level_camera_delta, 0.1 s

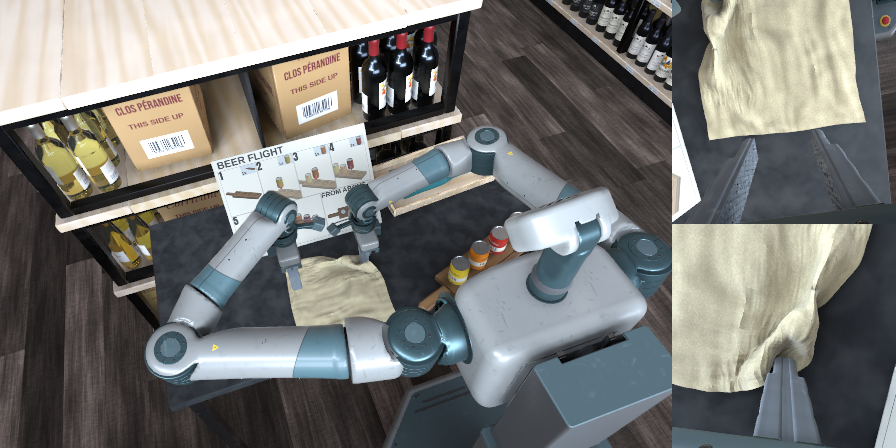R 4 1192 769, 0 100 0, -26 0 96, 0. L -175 1056 643, 1 100 0, 26 0 -96, 58. Base. Camera 1205, -5 80 60, 100 7 0

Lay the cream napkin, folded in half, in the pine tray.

R503501529501500500501 L500500500 B500500500
